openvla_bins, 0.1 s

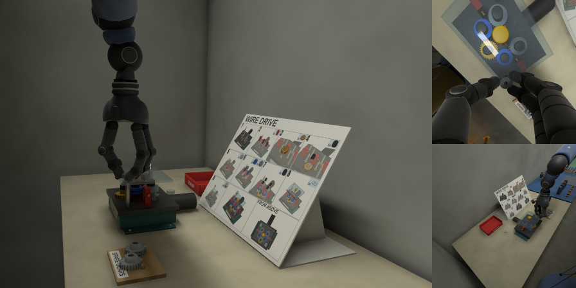R -211 63 842, -3 99 14, 95 7 -30, 14, tips 0 -19 177, 15 18 177, -15 18 178. Camera 323, 3 -99 -14

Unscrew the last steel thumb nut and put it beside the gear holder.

128 128 128 129 94 123 1 128 124 129 128 131 129 128 131 129
